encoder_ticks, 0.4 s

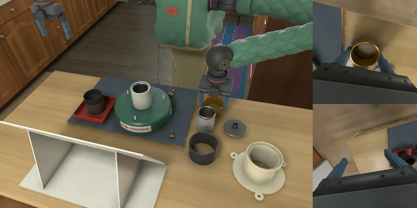R joints 124 66 -105 114 -71 99 -133, 653 -386 224, 0 0 -100, 0 100 0, 110. L joints 102 58 -101 117 -85 86 -121, 684 277 26, 0 0 -100, 0 100 0, 74. Torso joints 512. Camera 1367 336 663, -67 -29 -68, -34 94 -6
3462,2800,849,3341,1236,3175,537,110,3209,2709,894,3382,1076,3023,666,74,512

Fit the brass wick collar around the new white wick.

3461,2800,848,3342,1236,3174,537,110,3245,2703,909,3375,1115,3056,665,65,513
